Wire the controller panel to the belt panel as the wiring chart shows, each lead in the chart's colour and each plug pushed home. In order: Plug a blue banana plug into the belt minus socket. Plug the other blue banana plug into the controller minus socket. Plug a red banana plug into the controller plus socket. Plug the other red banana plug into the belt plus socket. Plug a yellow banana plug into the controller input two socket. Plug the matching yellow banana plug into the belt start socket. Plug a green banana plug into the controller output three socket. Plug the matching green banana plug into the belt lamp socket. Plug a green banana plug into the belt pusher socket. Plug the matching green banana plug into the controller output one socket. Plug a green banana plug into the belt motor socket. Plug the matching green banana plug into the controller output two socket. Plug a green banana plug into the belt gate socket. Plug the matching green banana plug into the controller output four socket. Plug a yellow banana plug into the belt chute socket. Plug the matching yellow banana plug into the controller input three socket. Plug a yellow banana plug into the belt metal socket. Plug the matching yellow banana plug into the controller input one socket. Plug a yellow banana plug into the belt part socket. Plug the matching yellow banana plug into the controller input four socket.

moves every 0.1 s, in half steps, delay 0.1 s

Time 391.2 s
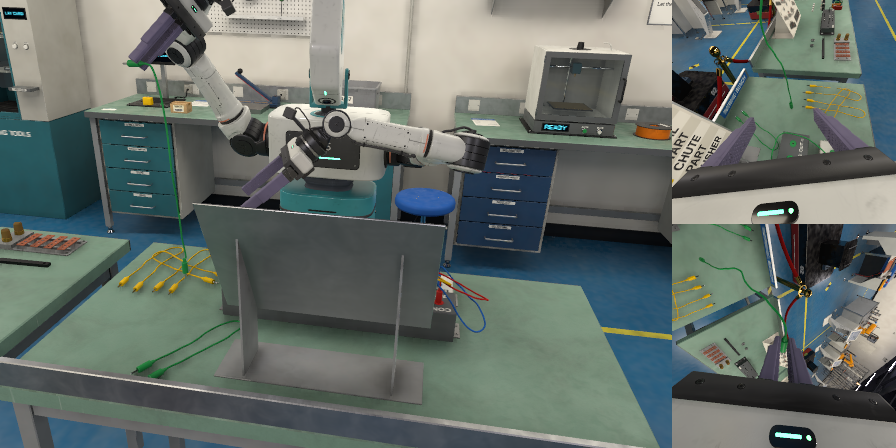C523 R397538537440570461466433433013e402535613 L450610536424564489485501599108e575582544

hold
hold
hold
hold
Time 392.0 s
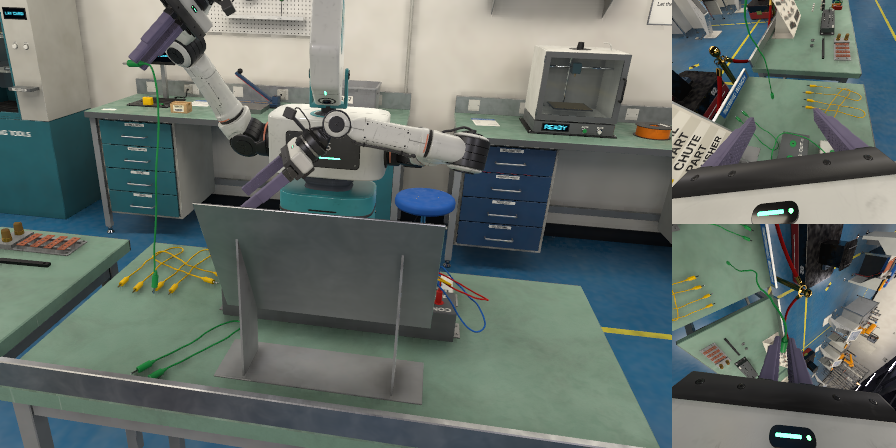C523 R397538537440570461466433433013e402535613 L450610536424564489485501599108e575582544

hold
hold
hold
hold
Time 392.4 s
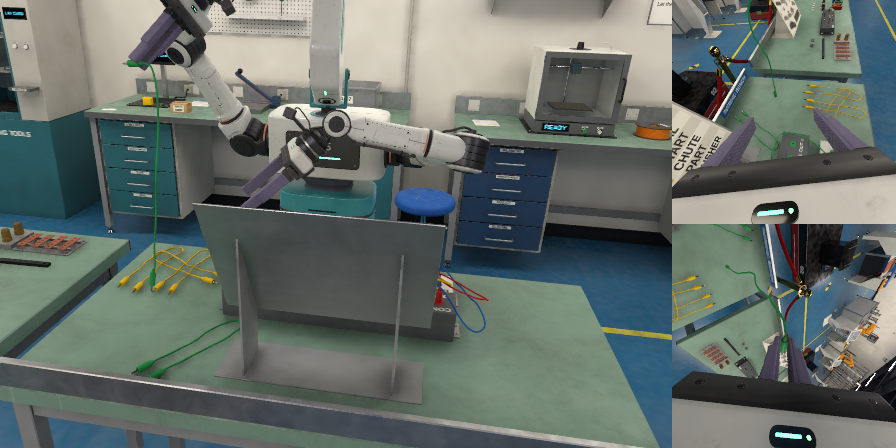C523 R397538537440570461466433433013e402535613 L450610536424564489485501599108e575582544

hold
hold
hold
hold
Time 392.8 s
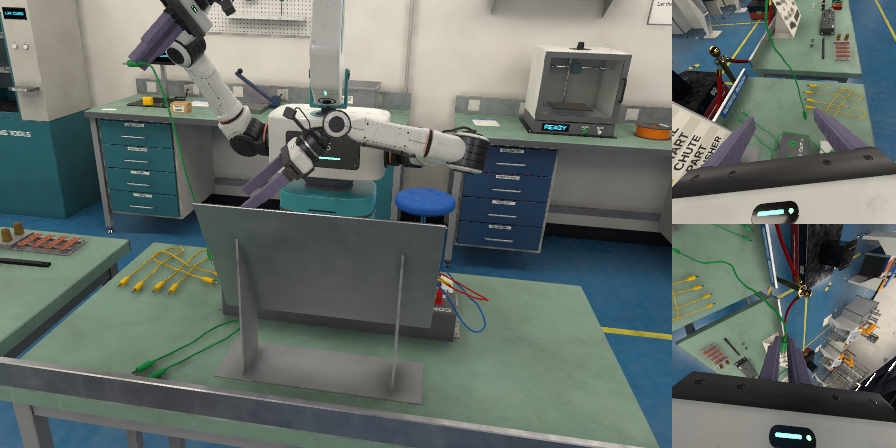C523 R397538537440570461466433433013e402535613 L450610536424564489485501599108e575582544

hold
hold
hold
hold
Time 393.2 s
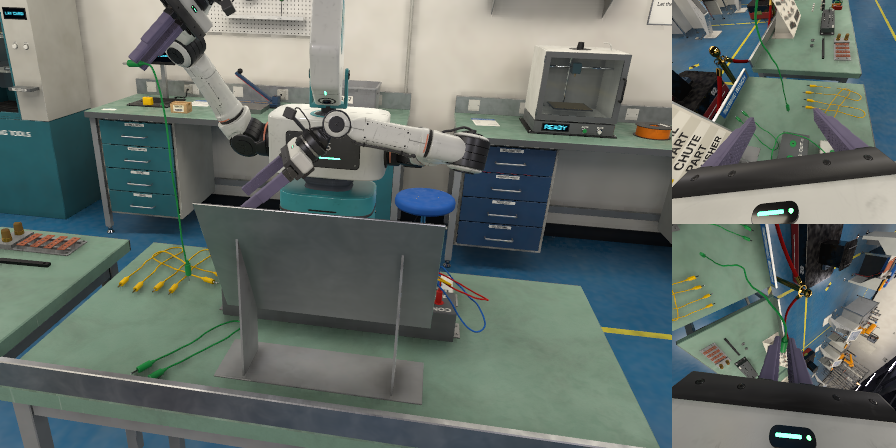C523 R397538537440570461466433433013e402535613 L450610536424564489485501599108e575582544

hold
hold
hold
hold
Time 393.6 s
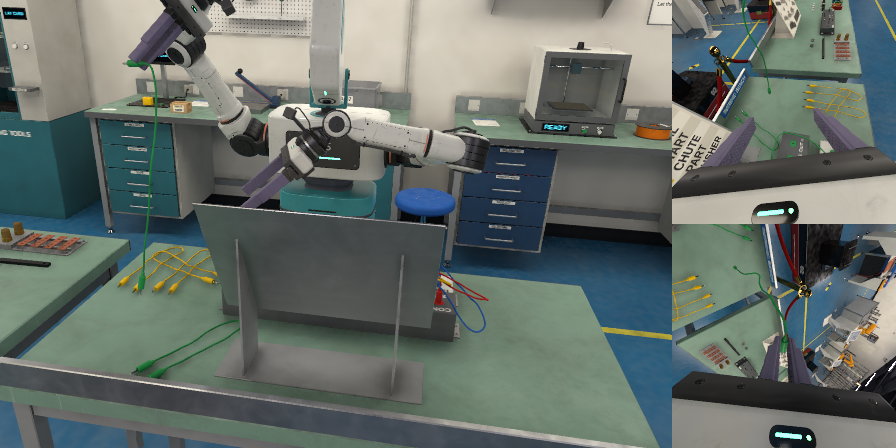C523 R397538537440570461466433433013e402535613 L450610536424564489485501599108e575582544

hold
hold
hold
L490484497500506500500
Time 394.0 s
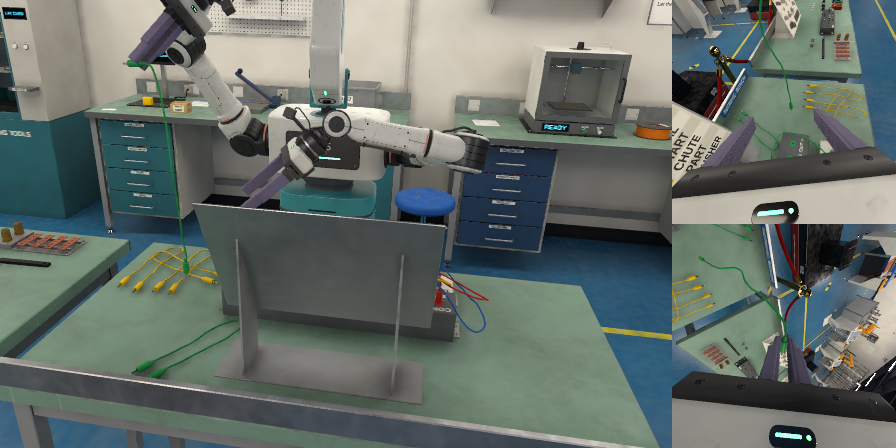C523 R397538537440570461466433433013e402535613 L450610536424564489485501599108e575582544

L478466491500512500500
R500500500 L460440480500520500500
L445420474500528500500
L436412475500530500500
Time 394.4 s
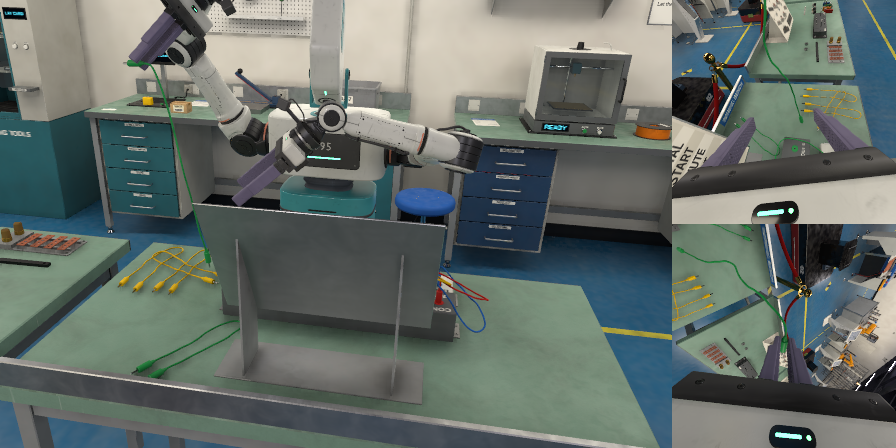C523 R397538537440570461466433433013e402535613 L444601533424565498497500600108e563580542

R500500500501500498500 L430420482499526502500
L419444493499518502500
R500500500 L408470500499510502500
L402488509498502501500
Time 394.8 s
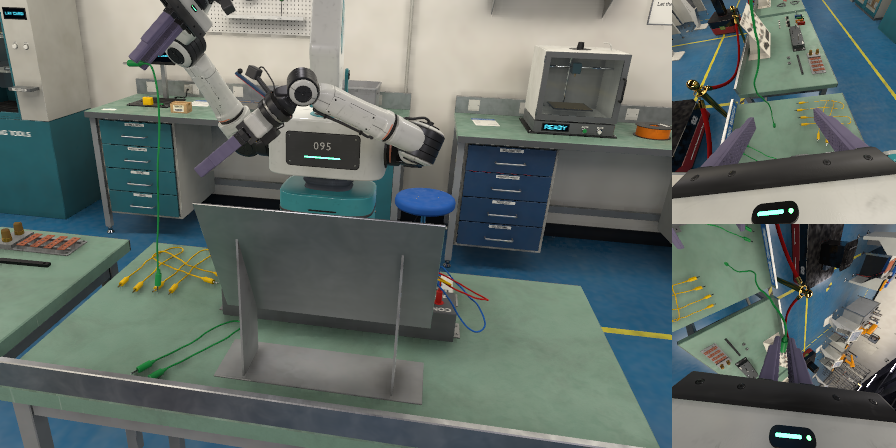C523 R397538537441570461466434433013e403535613 L430587530425565512515499599108e545576544

L400498512498498501460
L414500516498496501460
L436504521498496501460
L465506525
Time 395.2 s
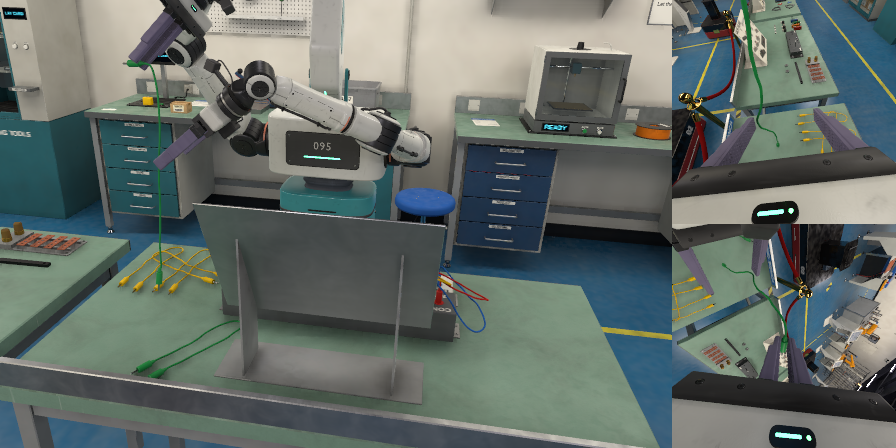C523 R397538537441570461466434433013e403535613 L409585533425565513517500599108e523573552

L492510529
L505512533502500501460
L506512535502500501460
L504518530500500500466
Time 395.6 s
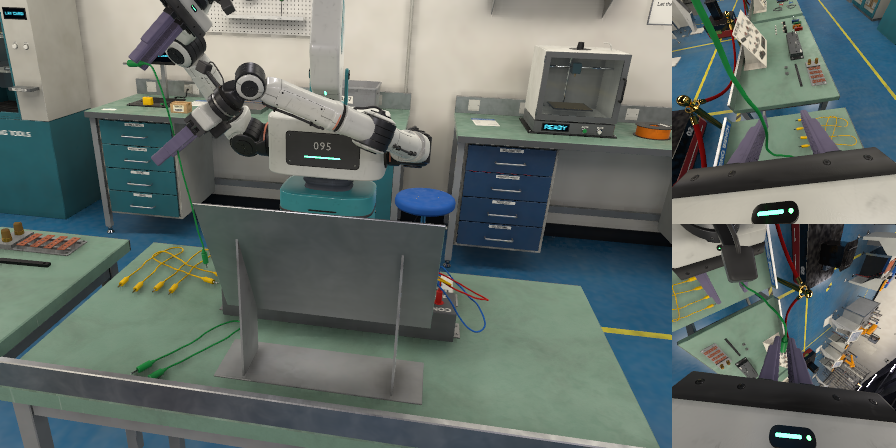C523 R397538537441570461466434433013e403535613 L405587540424564512516500599054e522574552

L505528524
L504540514
L505552506
L504558501
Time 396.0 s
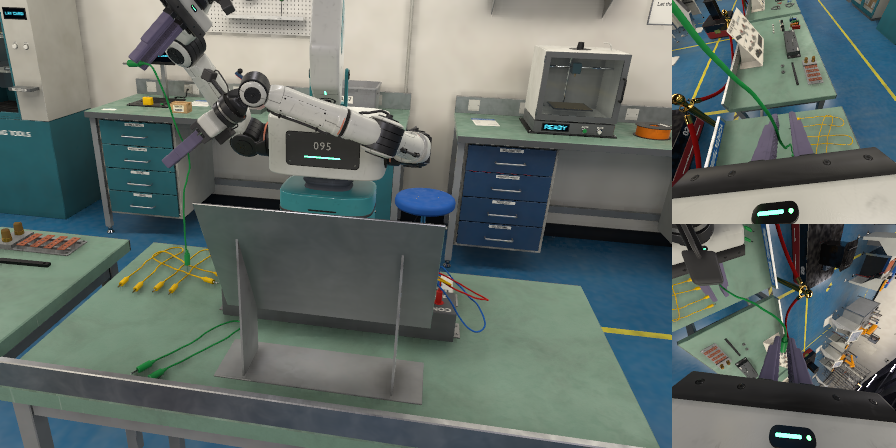C523 R397538537441570461466434433013e402535613 L406593545424564511515501599020e527576549

L502558501
L502558501
L504556499
L504558499
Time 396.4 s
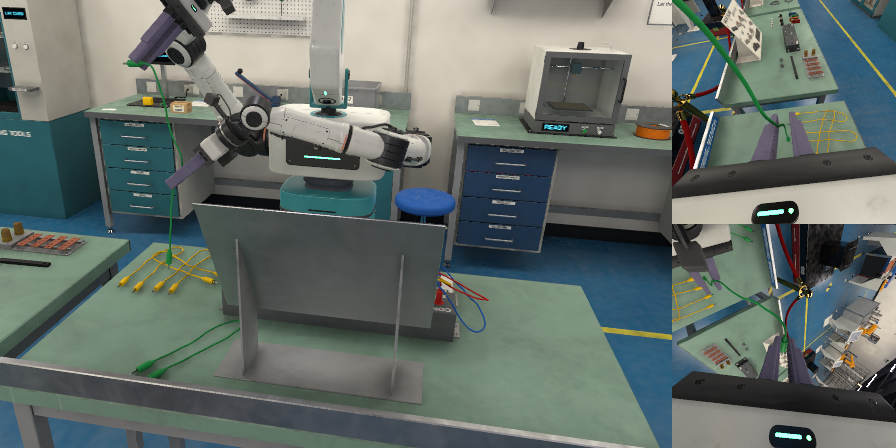C523 R397538537441570461466434433013e403535613 L407608545424564511515501599020e531584545

L502558501
L502558499
L504558499
L504558499
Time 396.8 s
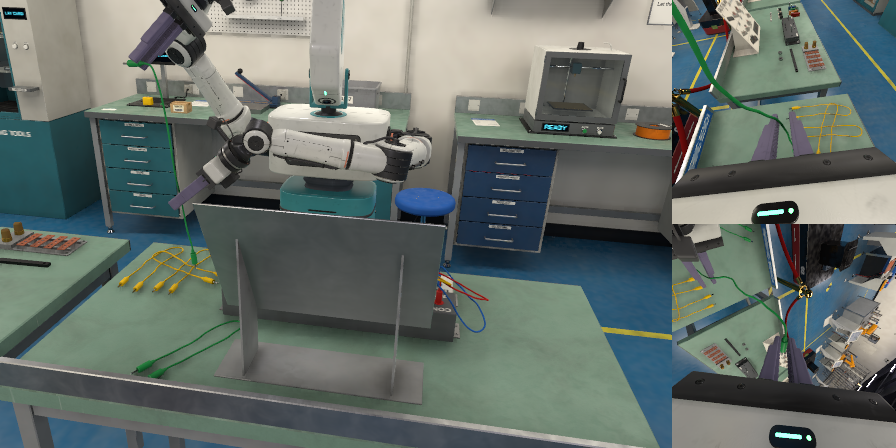C523 R397538537441570461466434433013e403535613 L407619545424564512516500599020e532589544

L502558501
L502558501
L504556501
L503554497
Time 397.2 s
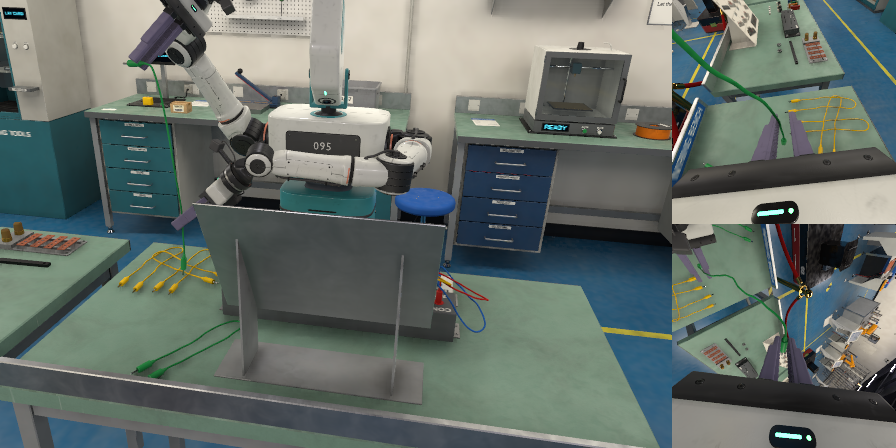C523 R397538537441570461466434433013e403535613 L408632545424564512516500599020e534595543

L502548492500500500519
L501534482
L500520473
L499510468
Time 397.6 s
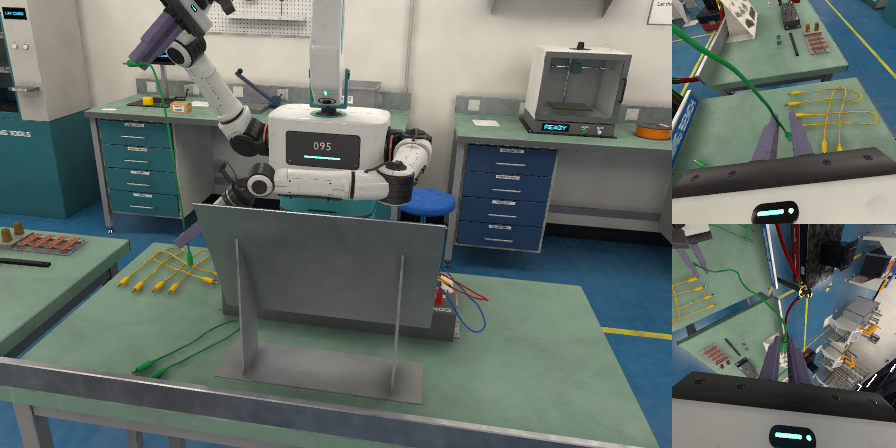C523 R397538537441570461466434433013e403535613 L408642543424564512516501599020e534601542

L498506470
L500504473
L501504475
L500502477
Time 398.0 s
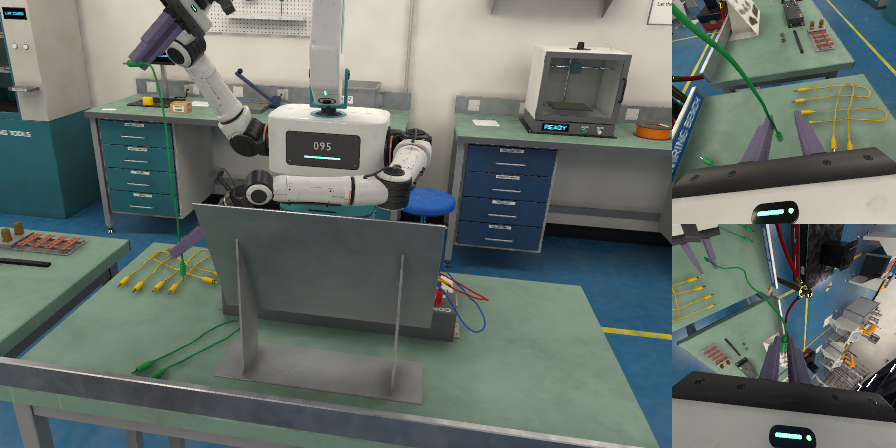C523 R397538537441570461466434433013e403535613 L408643537424564512516500599039e533604543

L499500481
L500500487
L500500492
hold
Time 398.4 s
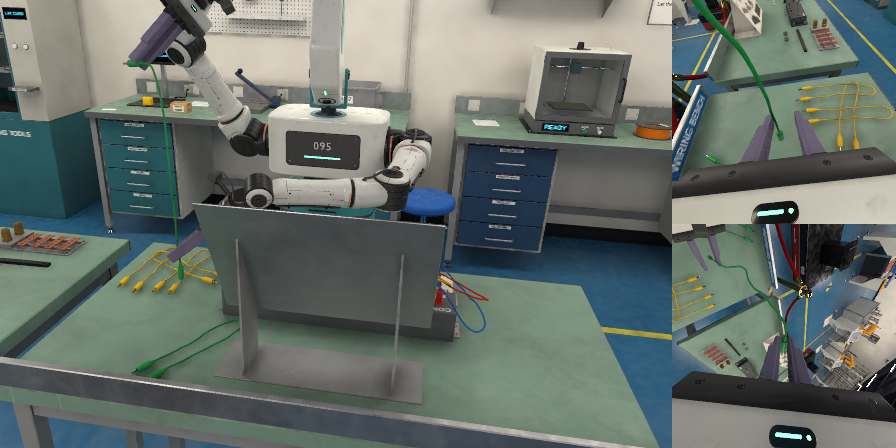C523 R397538537441570461466434433013e403535613 L408644533424564512516500599039e532605543

L501500498
hold
hold
hold
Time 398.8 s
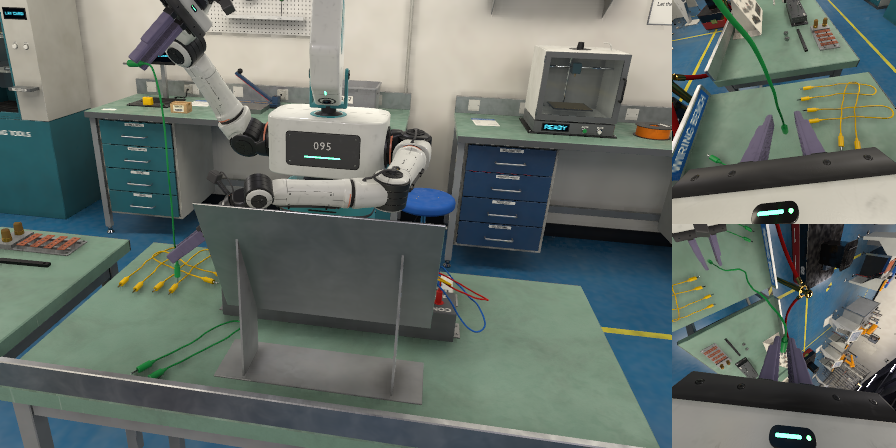C523 R397538537441570461466434433013e403535613 L409644532424564512516501599039e532605543

hold
hold
hold
hold
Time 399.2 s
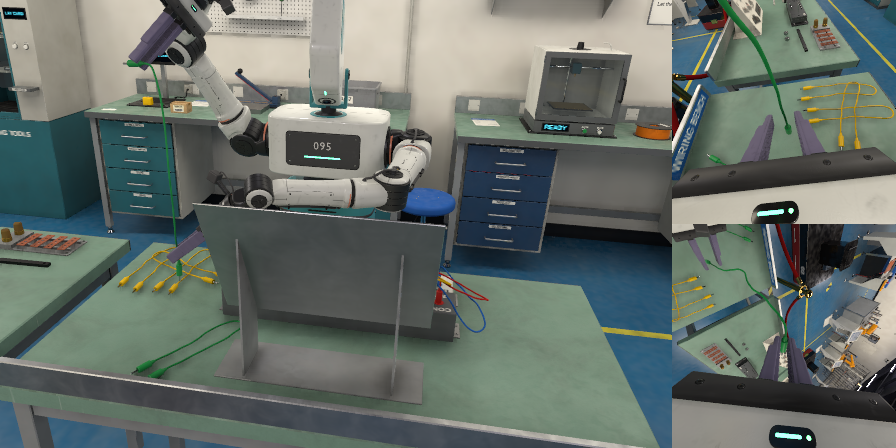C523 R397538537441570461466434433013e403535613 L409644532424564512516501599039e532605543

hold
hold
hold
hold
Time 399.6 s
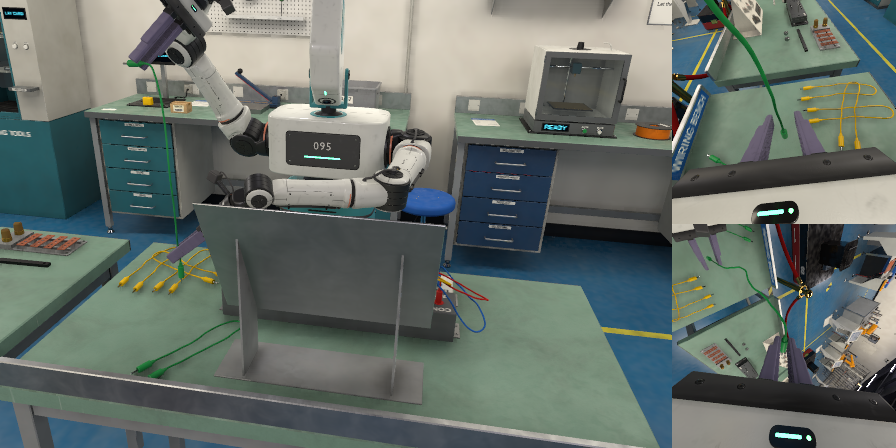C523 R397538537441570461466434433013e403535613 L409644532424564512516501599039e532605543

hold
hold
hold
hold
